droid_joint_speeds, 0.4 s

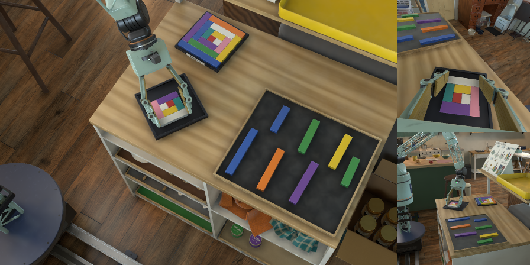R joints 32 56 107 109 -47 -23, 529 -585 819, -39 -57 -73, -82 57 0, 98. Torso joints 151. Base. Camera -67 -1173 2293, 35 29 -89, 51 -86 -8

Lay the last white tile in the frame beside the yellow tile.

[0.00, 0.00, 0.00, 0.00, 0.00, 0.01, 0.36, 0.000, 0.000, 0.000, 0.000]
